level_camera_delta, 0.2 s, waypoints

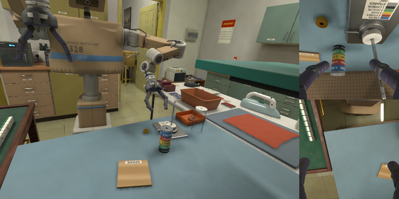R -352 72 527, 0 100 0, 95 0 33, 126, tips 0 -74 146, 0 74 147. L 70 298 684, 29 74 -61, 90 1 43, 66, tips 0 42 146, 0 -41 146. Base. Camera 425, 3 35 94, 100 -8 0

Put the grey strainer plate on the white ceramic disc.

R500500500500500500500 L500480450500501500501t500501500i500499500 B500500500
